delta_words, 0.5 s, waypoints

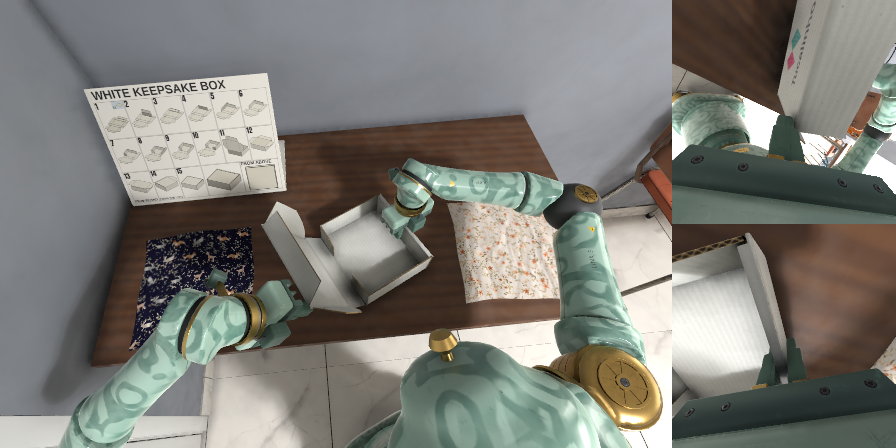R 145 741 401, 0 100 0, 85 1 52, 9. L -69 574 162, 52 79 32, 67 -61 41, 0. Base. Camera 764, -2 87 50, 100 2 0

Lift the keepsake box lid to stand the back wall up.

R down 3 tipaway 0 close 3 L right 22 up 14 away 14 tipnear 1 tipleft 2 B500500500
